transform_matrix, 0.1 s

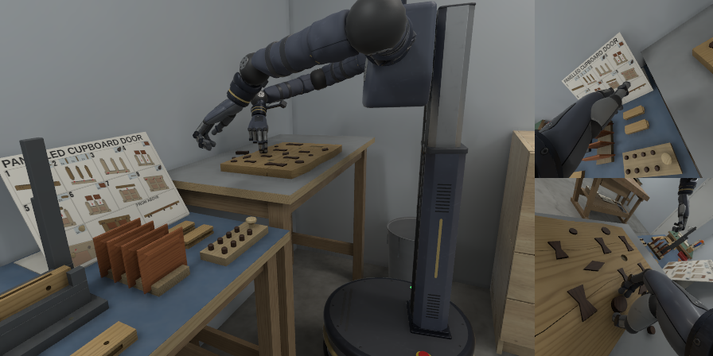R 516 -82 884, -1 4 -100, -26 96 4, 38, tips 15 20 124, 24 73 126, 7 73 126, -10 39 65, -22 39 59. L 467 385 973, 0 0 -100, -100 0 0, 0, tips 64 -96 80, 23 -81 105, 5 -84 111, -13 -78 106, -32 -69 91. Base. Camera 92 1173 1133, 30 -91 -27, -95 -30 -5
right matrix: -0.965 -0.260 -0.010 0.516 -0.261 0.965 0.040 -0.082 -0.001 0.041 -0.999 0.884; gripper: 0.038; thumb: 0.015 0.020 0.124; index: 0.024 0.073 0.126; middle: 0.007 0.073 0.126; ring: -0.010 0.039 0.065; little: -0.022 0.039 0.059
left matrix: -0.001 -1.000 0.002 0.467 -1.000 0.001 0.003 0.385 -0.003 -0.002 -1.000 0.973; gripper: 0.000; thumb: 0.064 -0.096 0.080; index: 0.023 -0.081 0.105; middle: 0.005 -0.084 0.111; ring: -0.013 -0.078 0.106; little: -0.032 -0.069 0.091
base: 0.000 0.000 0.000

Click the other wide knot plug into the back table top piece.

right matrix: -0.965 -0.260 -0.010 0.516 -0.261 0.965 0.040 -0.082 -0.001 0.041 -0.999 0.888; thumb: 0.014 0.020 0.124; middle: 0.006 0.073 0.126; ring: -0.010 0.040 0.065; little: -0.021 0.039 0.059
left thumb: 0.064 -0.097 0.079; middle: 0.004 -0.084 0.111; little: -0.032 -0.069 0.092
